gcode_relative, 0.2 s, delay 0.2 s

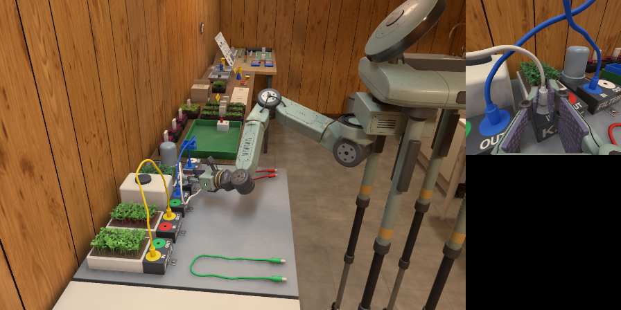R 824 27 77, 89 -40 -20, -41 -91 0, 14. Base. Camera 560 1157 751, 7 -89 -45, -100 -9 2

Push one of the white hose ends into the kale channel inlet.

G91 G1 X-0.3 Y0.1 Z4.7 A-0.1 B-0.5 C0.0 S24.6
